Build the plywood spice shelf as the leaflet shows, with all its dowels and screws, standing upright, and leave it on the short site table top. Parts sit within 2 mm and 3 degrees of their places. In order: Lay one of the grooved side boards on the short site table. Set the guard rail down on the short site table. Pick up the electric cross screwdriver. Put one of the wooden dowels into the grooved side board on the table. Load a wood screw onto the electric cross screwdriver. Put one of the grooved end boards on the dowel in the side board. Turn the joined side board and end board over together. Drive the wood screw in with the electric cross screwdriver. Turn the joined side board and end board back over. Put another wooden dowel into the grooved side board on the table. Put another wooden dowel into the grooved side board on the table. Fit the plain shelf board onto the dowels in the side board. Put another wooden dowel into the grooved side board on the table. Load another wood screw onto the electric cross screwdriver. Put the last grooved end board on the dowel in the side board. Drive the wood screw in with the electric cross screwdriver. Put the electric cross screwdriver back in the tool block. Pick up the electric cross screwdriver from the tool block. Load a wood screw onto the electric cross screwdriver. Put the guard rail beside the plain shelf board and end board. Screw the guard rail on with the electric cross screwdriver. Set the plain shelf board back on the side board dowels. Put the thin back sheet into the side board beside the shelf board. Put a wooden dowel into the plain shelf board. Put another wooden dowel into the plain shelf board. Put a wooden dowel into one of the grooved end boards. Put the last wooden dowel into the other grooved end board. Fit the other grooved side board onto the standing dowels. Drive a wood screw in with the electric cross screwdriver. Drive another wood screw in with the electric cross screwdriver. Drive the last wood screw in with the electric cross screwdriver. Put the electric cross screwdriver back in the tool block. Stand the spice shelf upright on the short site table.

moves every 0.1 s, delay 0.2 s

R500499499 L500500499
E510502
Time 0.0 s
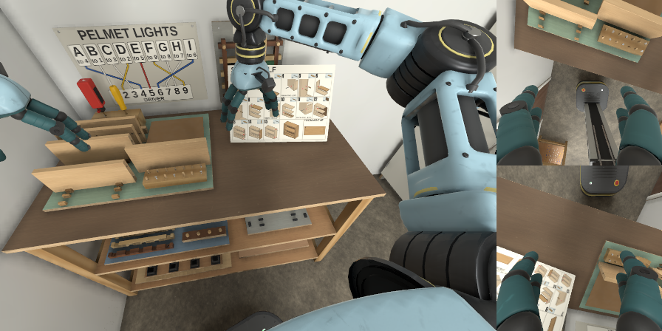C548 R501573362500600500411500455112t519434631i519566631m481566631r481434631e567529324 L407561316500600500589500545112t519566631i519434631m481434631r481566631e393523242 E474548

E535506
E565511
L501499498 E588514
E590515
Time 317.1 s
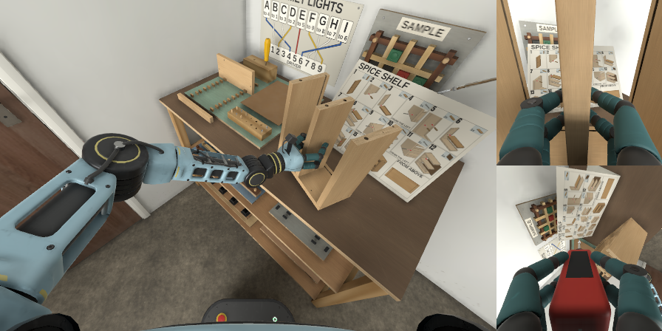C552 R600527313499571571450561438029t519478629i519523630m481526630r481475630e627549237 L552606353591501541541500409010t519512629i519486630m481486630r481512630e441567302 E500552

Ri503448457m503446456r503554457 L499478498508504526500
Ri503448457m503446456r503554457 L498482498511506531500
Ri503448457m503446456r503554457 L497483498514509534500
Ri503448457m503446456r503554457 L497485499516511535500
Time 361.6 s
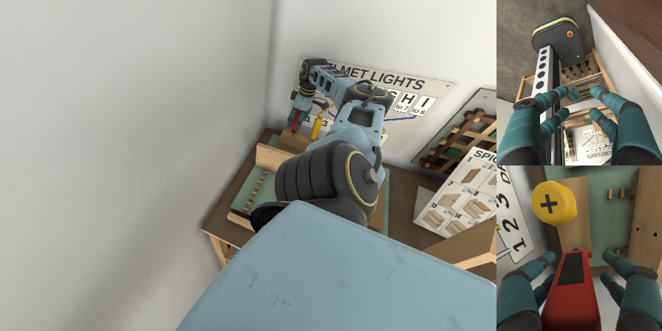C550 R551630421495600504448501414064t518460631i519540631m481540631r481461631e561563343 L437637169529581551429483568029t519522631i519477631m481477631r481523631e472543114 E438550

hold
hold
hold
hold
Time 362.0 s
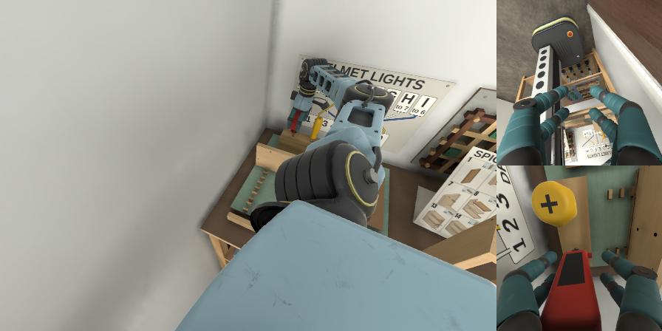C550 R551630421495600504448501414062t518461631i519539631m481540631r481461631e561563343 L437637169529581551429483568029t519522631i519477631m481477631r481523631e472543114 E438550

hold
hold
hold
hold
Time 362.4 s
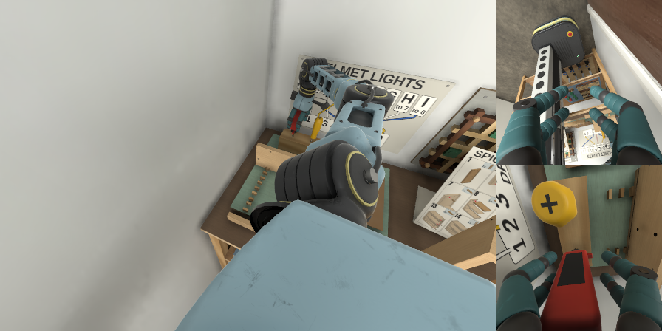C550 R551630421495600504448501414062t518461631i519539631m481540631r481461631e561563343 L437637169529581551429483568029t519522631i519477631m481477631r481523631e472543114 E438550

hold
hold
hold
hold
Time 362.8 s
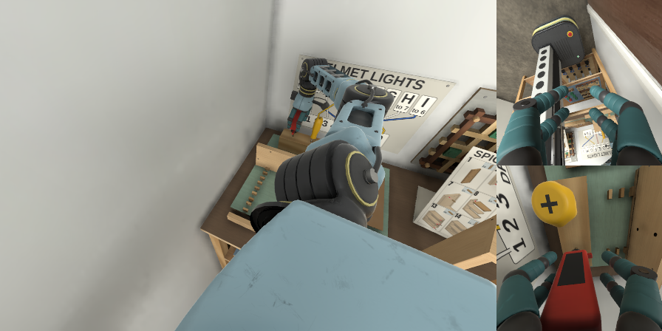C550 R551630421495600504448501414062t518461631i519539631m481540631r481461631e561563343 L437637169529581551429483568029t519522631i519477631m481477631r481523631e472543114 E438550

hold
hold
hold
hold
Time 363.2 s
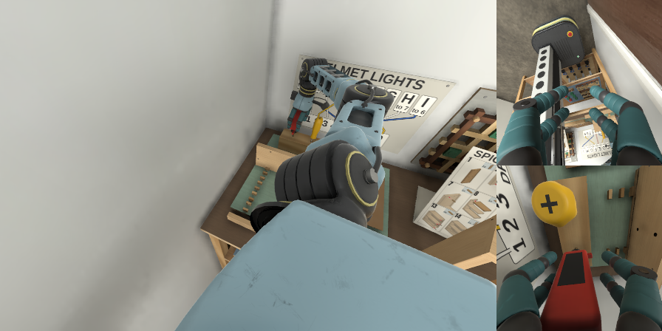C550 R551630421495600504448501414062t518461631i519539631m481540631r481461631e561563343 L437637169529581551429483568029t519522631i519477631m481477631r481523631e472543114 E438550

hold
hold
hold
hold
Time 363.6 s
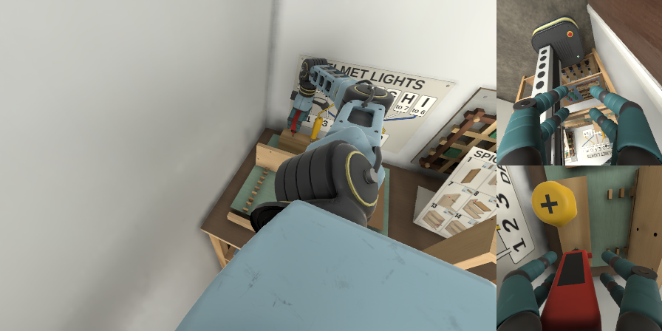C550 R551630421495600504448501414062t518461631i519539631m481540631r481461631e561563343 L437637169529581551429483568029t519522631i519477631m481477631r481523631e472543114 E438550

hold
hold
L500501499
R500498499e500504500 L500504499e501504501
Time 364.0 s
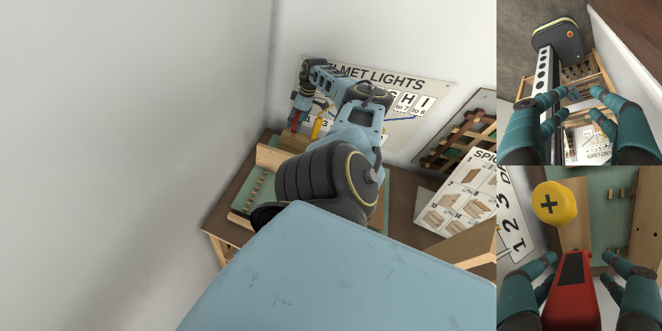C550 R551630421495600504448501414062t518461631i519539631m481540631r481461631e561563343 L437637169529581551429483568029t519522631i519477631m481477631r481523631e472543114 E438550

Re501509499 L500510499e501509501
R500499499e502514499 L500515499e501515500
Re502516499 L500517500e501517501
Re502515499 L499516500e501517500
